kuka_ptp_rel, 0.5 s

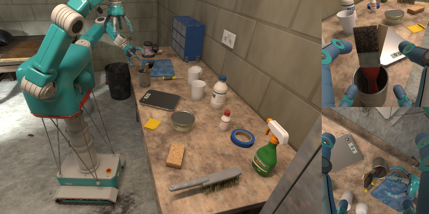R joints 152 20 -101 46 153 -110 -31, 353 39 1296, 0 0 -100, 0 100 0, 126, tips 0 -73 123, 72 0 123, 0 72 123, -72 0 123. L joints 84 101 -78 143 46 -15 -169, 430 200 1081, 66 -67 -34, -37 -68 63, 82, tips 0 48 123, 48 0 123, 0 -48 123, -48 0 123. Torso joints 384. Camera 590 -1010 1559, -1 82 -58, 100 2 1

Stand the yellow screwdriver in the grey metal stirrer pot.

L: PTP_REL {A1 5.65, A2 -0.88, A3 -2.98, A4 -2.44, A5 19.45, A6 -3.46, A7 -2.56}
L: GRIP(69.4)
L: SET_thumb({thumb_x 0.0, thumb_y -5.8, thumb_z 0.0})
L: SET_index({index_x -4.8, index_y 0.0, index_z 0.0})
L: SET_middle({middle_x 0.0, middle_y 5.7, middle_z 0.0})
L: SET_ring({ring_x 5.4, ring_y 0.0, ring_z 0.0})
